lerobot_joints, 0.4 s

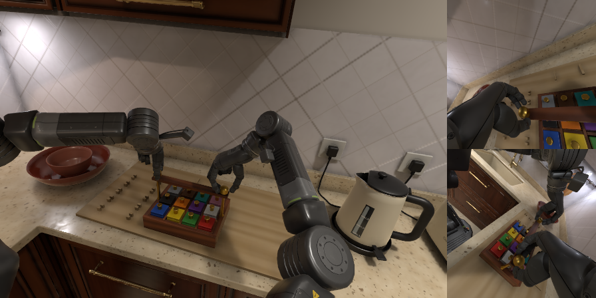R joints 98 23 -64 53 112 -100 -61, 556 -119 170, -1 0 -100, -17 99 0, 25, tips 15 27 124, 25 66 125, 5 67 125, -10 41 58, -22 41 53. L joints 121 22 -100 88 78 -92 91, 555 96 169, 0 0 -100, -88 -47 0, 27, tips 15 -26 124, 24 -67 125, 6 -67 125, -10 -39 63, -21 -39 57. Torso joints 274. Base. Camera 46 -227 588, 85 20 -49, 28 -96 8
{"right_j1.pos": 98.3, "right_j2.pos": 22.6, "right_j3.pos": -64.2, "right_j4.pos": 52.7, "right_j5.pos": 111.9, "right_j6.pos": -99.6, "right_j7.pos": -60.8, "right_grip.pos": 26, "right_thumb_x.pos": 14.9, "right_thumb_y.pos": 26.7, "right_thumb_z.pos": 123.7, "right_index_x.pos": 24.6, "right_index_y.pos": 66.3, "right_index_z.pos": 124.5, "right_middle_x.pos": 5.3, "right_middle_y.pos": 66.9, "right_middle_z.pos": 124.7, "right_ring_x.pos": -10.3, "right_ring_y.pos": 41.2, "right_ring_z.pos": 58.3, "right_little_x.pos": -22.3, "right_little_y.pos": 40.7, "right_little_z.pos": 53.2, "left_j1.pos": 120.6, "left_j2.pos": 21.8, "left_j3.pos": -100.0, "left_j4.pos": 88.0, "left_j5.pos": 78.0, "left_j6.pos": -92.4, "left_j7.pos": 91.0, "left_grip.pos": 28, "left_thumb_x.pos": 15.4, "left_thumb_y.pos": -25.9, "left_thumb_z.pos": 124.2, "left_index_x.pos": 24.1, "left_index_y.pos": -67.5, "left_index_z.pos": 124.9, "left_middle_x.pos": 6.3, "left_middle_y.pos": -67.3, "left_middle_z.pos": 124.8, "left_ring_x.pos": -9.5, "left_ring_y.pos": -39.2, "left_ring_z.pos": 63.1, "left_little_x.pos": -21.2, "left_little_y.pos": -38.8, "left_little_z.pos": 57.5, "t1.pos": 273.9, "forward.pos": 0.0, "left.pos": 0.0, "turn_left.pos": 0.0}

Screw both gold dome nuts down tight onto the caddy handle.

{"right_j1.pos": 98.4, "right_j2.pos": 22.7, "right_j3.pos": -64.3, "right_j4.pos": 52.8, "right_j5.pos": 111.8, "right_j6.pos": -99.7, "right_j7.pos": -60.9, "right_grip.pos": 28, "right_thumb_x.pos": 14.9, "right_thumb_y.pos": 25.7, "right_thumb_z.pos": 124.7, "right_index_x.pos": 23.8, "right_index_y.pos": 67.1, "right_index_z.pos": 125.5, "right_middle_x.pos": 6.1, "right_middle_y.pos": 67.9, "right_middle_z.pos": 124.7, "right_ring_x.pos": -10.3, "right_ring_y.pos": 39.8, "right_ring_z.pos": 65.6, "right_little_x.pos": -22.3, "right_little_y.pos": 40.6, "right_little_z.pos": 57.2, "left_j1.pos": 120.5, "left_j2.pos": 21.5, "left_j3.pos": -100.0, "left_j4.pos": 87.7, "left_j5.pos": 78.1, "left_j6.pos": -92.6, "left_j7.pos": 90.9, "left_grip.pos": 28, "left_thumb_x.pos": 15.2, "left_thumb_y.pos": -25.6, "left_thumb_z.pos": 124.2, "left_index_x.pos": 24.1, "left_index_y.pos": -67.8, "left_index_z.pos": 125.0, "left_middle_x.pos": 6.3, "left_middle_y.pos": -67.4, "left_middle_z.pos": 124.7, "left_ring_x.pos": -9.5, "left_ring_y.pos": -39.2, "left_ring_z.pos": 65.0, "left_little_x.pos": -21.2, "left_little_y.pos": -38.8, "left_little_z.pos": 59.5, "t1.pos": 273.9, "forward.pos": 0.0, "left.pos": 0.0, "turn_left.pos": 0.0}
